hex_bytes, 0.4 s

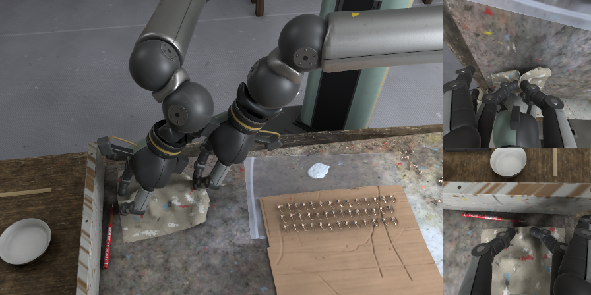R -170 662 449, -51 84 -16, -25 3 97, 24, tips 0 -12 146, 23 101 131, 0 30 147, -23 101 131. L -40 630 483, -49 87 -7, 15 1 -99, 0, tips 0 14 146, 23 -78 145, 0 -3 148, -23 -78 145. Camera 716, 0 75 66, 100 0 0

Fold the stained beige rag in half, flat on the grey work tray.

7FD7FE7FD800800800FD180086C7C78007F17FE8007597C58007F17FE800800800800800800FFF800800800800800800800800800800800800
